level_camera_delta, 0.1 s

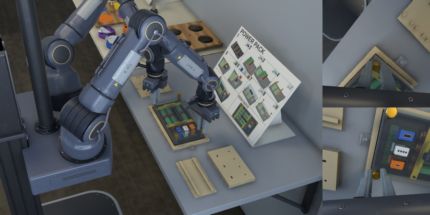R 173 1114 1269, 0 100 0, -62 0 79, 15. L -5 1113 1437, 0 100 0, 53 0 85, 15. Base. Camera 1169, 1 63 78, 100 -2 0

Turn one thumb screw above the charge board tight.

R500500500500499500510 L500501501500500500515 B500500500
